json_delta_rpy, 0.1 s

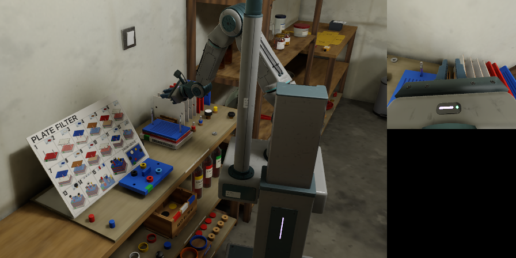R 346 552 194, 38 85 -37, 89 -23 40, 18. Base. Camera -1087 77 833, 85 20 -48, 23 -97 0

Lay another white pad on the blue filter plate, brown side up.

{"arm": {"position": {"x": 14.6, "y": 1.3, "z": -1.7}, "rotation": {"roll": -0.1, "pitch": 3.8, "yaw": -0.3}}}
